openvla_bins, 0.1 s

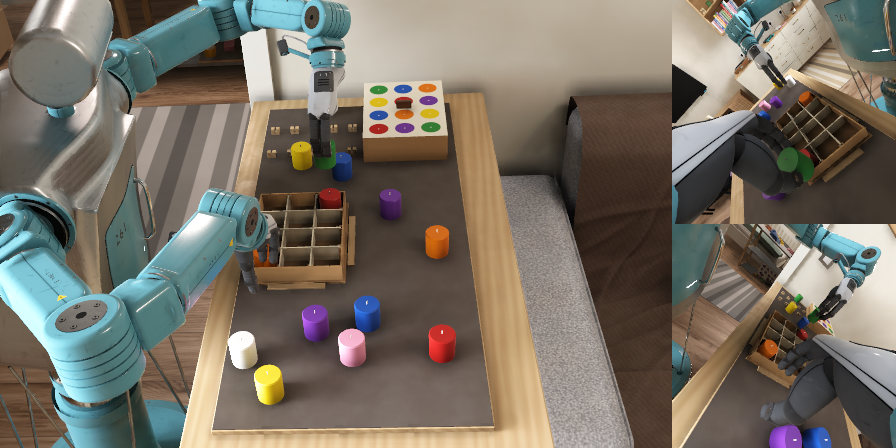R -119 73 1336, 7 77 63, 24 -63 74, 56, tips 15 12 124, 24 82 125, 6 83 126. L -22 -148 1552, 7 78 62, 3 -62 78, 34, tips 15 -23 124, 24 -72 125, 6 -72 125. Base. Camera 997, -6 -78 -62

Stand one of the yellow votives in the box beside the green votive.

129 140 114 128 133 132 148 128 128 128 128 128 128 128 128 128 114 132 125 128 128 128 53 128 128 128 128 128 128 128 128 128 128 128 128
